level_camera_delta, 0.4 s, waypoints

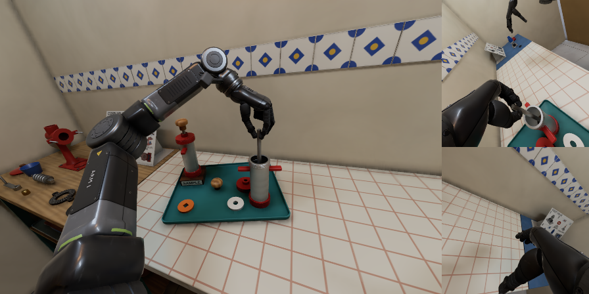R 480 162 62, 0 100 0, 72 1 69, 96, tips 15 -12 123, 21 106 124, 4 106 125, -13 107 122, -28 104 102. L 86 190 429, 8 100 -3, -93 8 36, 3, tips 15 -37 124, 24 -56 125, 6 -55 125, -10 -43 56, -22 -41 51. Head 47 21. Camera 1302, -5 46 89, 99 11 0

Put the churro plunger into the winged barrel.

R500500500500500500500 L501543500500500499497t500491497i499505498m500504498r501501500l501501501 E498500
